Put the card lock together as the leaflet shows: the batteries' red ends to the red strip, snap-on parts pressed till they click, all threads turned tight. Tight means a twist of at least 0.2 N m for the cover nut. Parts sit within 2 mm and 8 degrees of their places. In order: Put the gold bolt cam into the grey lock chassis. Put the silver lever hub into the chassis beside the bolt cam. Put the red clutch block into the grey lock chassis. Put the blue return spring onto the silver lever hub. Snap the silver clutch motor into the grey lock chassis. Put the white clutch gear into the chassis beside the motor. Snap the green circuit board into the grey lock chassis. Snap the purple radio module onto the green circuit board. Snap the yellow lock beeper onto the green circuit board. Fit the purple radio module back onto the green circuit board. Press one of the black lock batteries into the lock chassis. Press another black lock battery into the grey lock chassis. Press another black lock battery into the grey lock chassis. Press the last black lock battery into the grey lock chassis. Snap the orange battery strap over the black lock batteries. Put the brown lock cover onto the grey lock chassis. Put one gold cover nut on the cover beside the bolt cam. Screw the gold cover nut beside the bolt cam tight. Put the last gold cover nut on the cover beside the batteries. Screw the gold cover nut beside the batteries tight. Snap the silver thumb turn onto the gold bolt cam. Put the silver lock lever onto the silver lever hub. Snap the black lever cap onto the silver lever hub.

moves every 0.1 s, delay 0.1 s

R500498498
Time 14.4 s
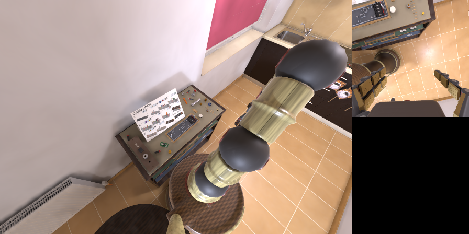C558 R619693368500600500587500550132e574545314

B501497500
B502489500
R500499500 B504478500
B507468500
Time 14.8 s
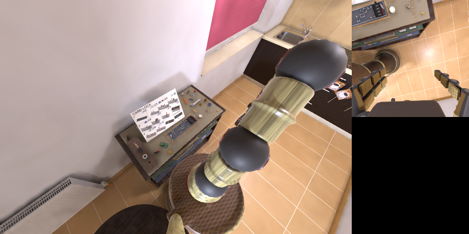C558 R619692368500600500587500550132e575545315

B509458500
B511450500
B511445500
B512442500
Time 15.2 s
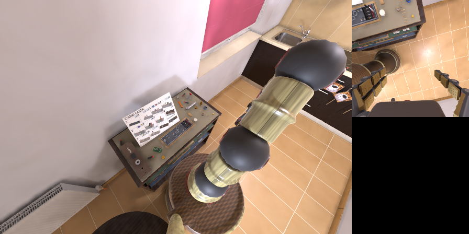C558 R619693368500600500587500550132e573545313

B512441500
B512442500
B511446500
B510451500
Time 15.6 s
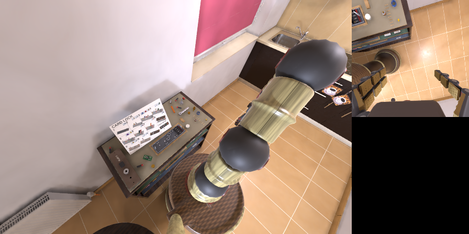C558 R618693368500600500587500550132e571545312

B509459500
B507469500
B504480500
hold
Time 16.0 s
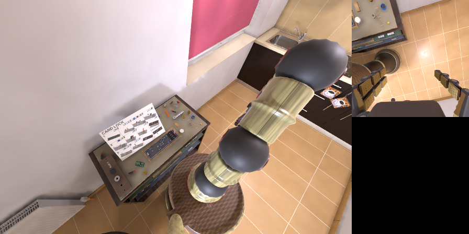C558 R617693367500600500587500550132e572545313

hold
hold
R500499499
hold
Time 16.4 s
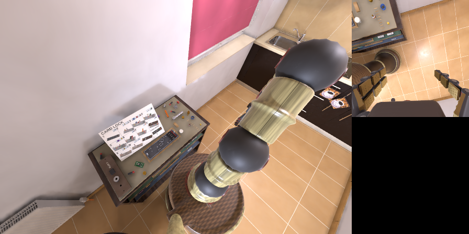C558 R618692368500600500587500550132e574544314

hold
hold
hold
hold
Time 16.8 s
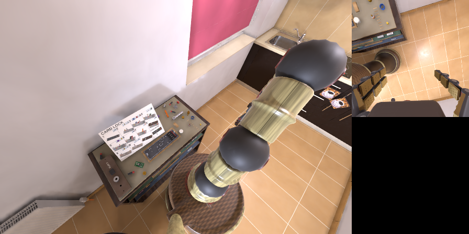C558 R618693368500600500587500550132e574545314

hold
hold
R500500499
R500504499e502507502
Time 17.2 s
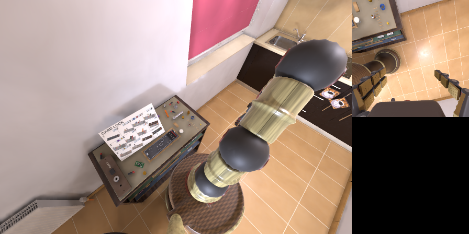C558 R619693368500600500587500550132e574545314

R500510499e501513501
R499516498e501520501
R499521498e502523502
R499526498e504526504
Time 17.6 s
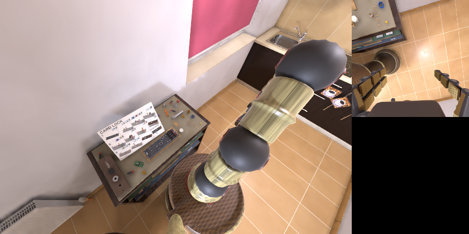C558 R619693368500600500587500550132e574544314

R500524498e503525504
R500521499e502523502
R500519499e501522501
R499520498e501523502
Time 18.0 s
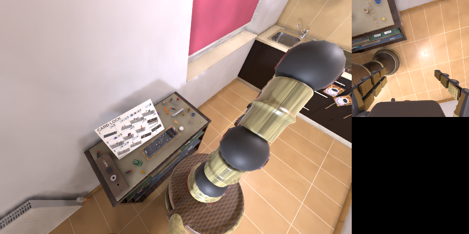C558 R619695368500600500587500550132e574545315

R500519498e501523501
R500519499e501523501
R500520499e501523502
R499519499e501522502
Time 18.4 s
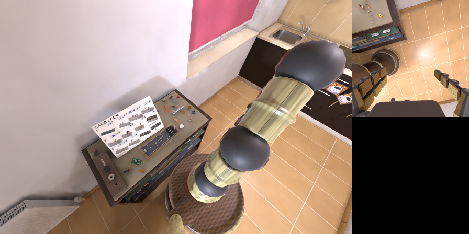C558 R619695368500600500587500550132e575546315

R499519499e501522502
R499519499e501522501
R500520498e502523502
R500518498e501522501
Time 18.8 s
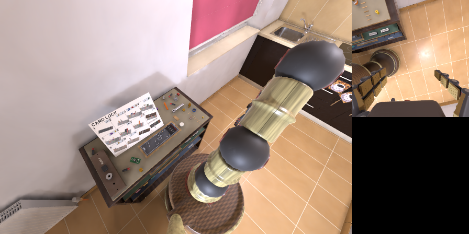C558 R618695368500600500587500550132e575546315

R500518498e501522501
R499519499e501522501
R499518499e501522501
R500513499e499519499
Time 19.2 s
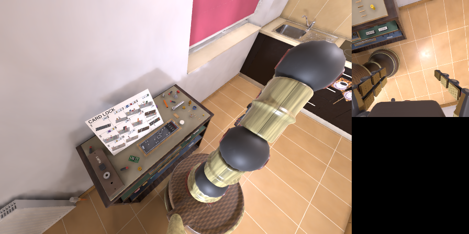C558 R619695368500600500587500550132e574546315

R500506499e499513499
hold
hold
hold
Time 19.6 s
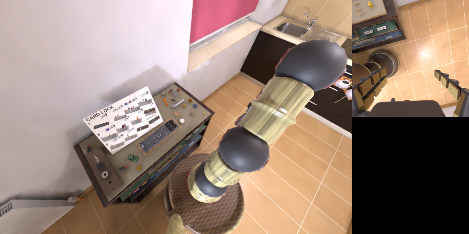C558 R619693368500600500587500550132e574545314

hold
hold
R491500505500501500460
R480500513500502500460
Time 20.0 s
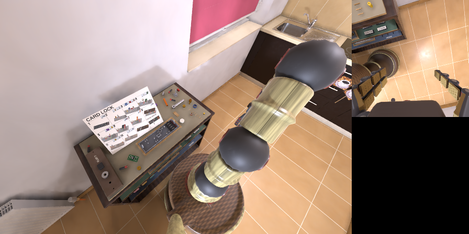C558 R619693368500600500587500550132e574545314

R468501524500503500460
R460501530500503500500
R456502533501504500500
R456502533501504501460
